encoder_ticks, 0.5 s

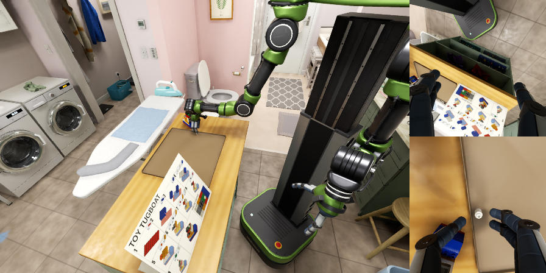R joints 54 13 73 -37 -84 -91, 305 -632 50, 4 3 -100, 76 65 5, 41, tips 0 -30 146, 12 29 146, -12 28 147. L joints 6 -16 142 -9 -101 -128, 360 211 265, 4 -40 -92, 56 77 -31, 126, tips 0 75 145, 12 -74 147, -12 -74 147. Torso joints 802. Base. Camera 787 325 880, -37 -66 -65, -84 54 -6
2664,2194,2883,1625,1088,1008,41,0,-30,146,12,29,146,-12,28,147,2119,1863,3663,1951,899,588,126,0,75,145,12,-74,147,-12,-74,147,802,0,0,2048

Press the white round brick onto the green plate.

2664,2196,2874,1625,1096,1011,23,0,-17,143,12,19,145,-12,18,145,2119,1863,3662,1951,899,588,126,0,75,145,12,-74,147,-12,-74,147,802,0,0,2048
